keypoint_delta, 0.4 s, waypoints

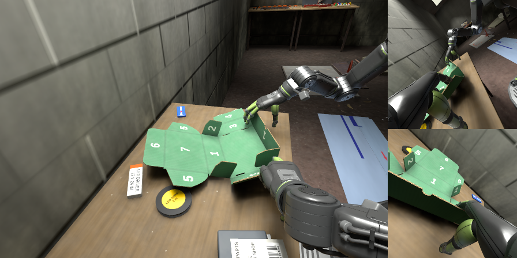R 246 490 736, -10 99 0, -99 -10 12, 94, tips 15 1 126, 21 108 122, 4 112 121, -12 112 119, -28 108 99. L 179 426 342, 4 94 34, -11 34 -93, 96, tips 15 12 123, 24 -105 125, 6 -106 125, -10 -41 66, -21 -39 60. Base. Camera 1356, -4 56 83, 100 6 0

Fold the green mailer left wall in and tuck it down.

R503498499483508502477487503t500484496i500502500m500498503r500499501l500499500 L500500500t500500500i500499500m500500501r500500499l500500500 B500500500
